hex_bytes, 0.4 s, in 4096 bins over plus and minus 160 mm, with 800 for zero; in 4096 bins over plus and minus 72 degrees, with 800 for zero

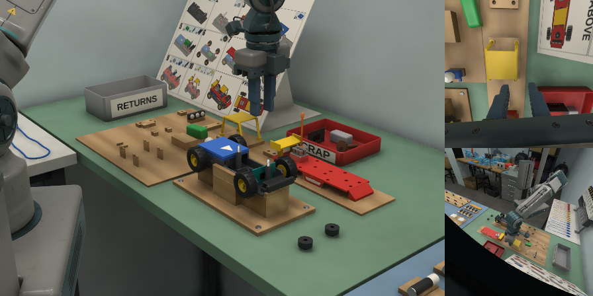R 74 399 1152, 0 100 0, 72 0 70, 29. Base. Camera 476, 0 39 92, 100 1 0

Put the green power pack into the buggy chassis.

C9C5798707FD8087A4BCE800800800
